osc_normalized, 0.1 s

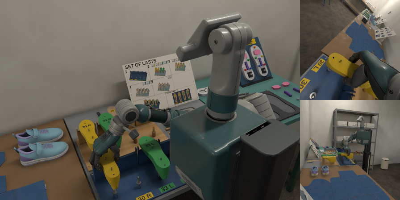R 383 196 136, -1 -2 -100, 13 99 -2, 49, tips 15 14 125, 25 76 125, 7 79 125, -10 43 56, -22 42 51. Base. Camera -324 462 880, 71 -46 -53, -56 -83 -3

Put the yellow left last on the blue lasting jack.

[-0.005, -0.002, -0.008, -0.009, 0.001, 0.000, 0.30, 0.000, 0.000, 0.000, 0.000, 0.000, 0.000, 0.000, 0.000, 0.000, 0.000, 0.000, 0.000, 0.000, 0.000, 0.000, 0.000, 0.000, 0.000]
